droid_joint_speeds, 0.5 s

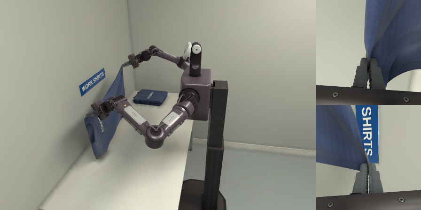R joints 91 71 -63 102 -54 -20 15, 663 -332 1359, 92 9 -38, 38 4 92, 2. L joints 63 65 -47 106 -49 -31 10, 669 290 1244, 89 -8 -46, -45 5 -89, 4. Torso joints 831. Base. Camera -23 1327 1909, 21 -86 -47, -97 -22 -4

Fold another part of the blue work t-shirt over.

[0.01, 0.27, -0.07, 0.28, -0.21, 0.29, 0.08, 1.00, -0.05, 0.24, -0.05, 0.21, -0.27, 0.32, 0.15, 1.00, 0.000, 0.000, 0.000, 0.000]
